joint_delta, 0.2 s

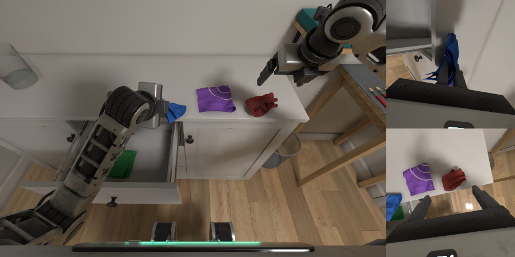R joints 59 53 -49 118 59 -97 52, 476 -242 970, 43 -1 -90, -2 -100 0, 100. L joints 16 14 -32 124 1 -89 118, 468 101 885, 71 -10 -70, 69 -10 71, 12. Torso joints 388. Base. Head 0 54. Camera 113 0 1251, 58 0 -81, 0 -100 0

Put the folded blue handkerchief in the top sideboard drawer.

R501500500500501499500500 L551485512493548413493494 B500500500
